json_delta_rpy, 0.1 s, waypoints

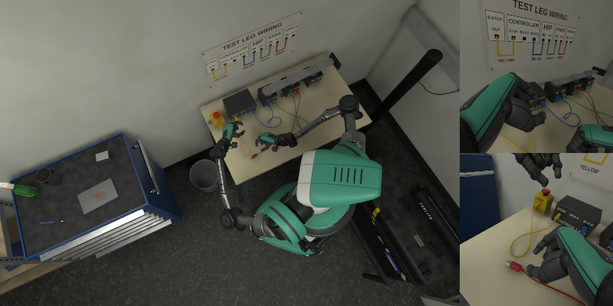R 421 -26 76, 6 44 -89, 100 2 8, 12, tips 15 28 125, 15 67 126, 7 43 74, -10 40 66, -21 39 60. L 534 2 203, -16 -75 -64, -84 44 -31, 13, tips 15 -27 124, 15 -67 125, 6 -43 74, -10 -40 66, -22 -39 60. Base. Camera 61 390 1620, 28 -16 -95, -66 -75 -6

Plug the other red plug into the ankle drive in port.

{"right": {"position": {"x": -12.1, "y": 6.1, "z": -12.2}, "rotation": {"roll": 4.0, "pitch": 4.7, "yaw": -4.3}, "grip": 0.12, "thumb": {"thumb_x": 0.1, "thumb_y": 0.1, "thumb_z": 0.0}, "index": {"index_x": -0.1, "index_y": 0.1, "index_z": -0.4}, "middle": {"middle_x": -0.4, "middle_y": 0.1, "middle_z": -0.1}, "ring": {"ring_x": 0.0, "ring_y": 0.1, "ring_z": -0.3}, "little": {"little_x": -0.1, "little_y": 0.1, "little_z": -0.8}}, "left": {"position": {"x": 0.7, "y": 0.5, "z": -0.1}, "rotation": {"roll": 0.0, "pitch": 0.0, "yaw": 0.4}, "grip": 0.14, "thumb": {"thumb_x": -0.5, "thumb_y": 0.0, "thumb_z": 0.0}, "index": {"index_x": -0.2, "index_y": 0.4, "index_z": -0.1}, "middle": {"middle_x": -0.1, "middle_y": -0.1, "middle_z": 0.2}, "ring": {"ring_x": 0.0, "ring_y": 0.0, "ring_z": 0.1}, "little": {"little_x": 0.2, "little_y": 0.0, "little_z": 0.0}}}
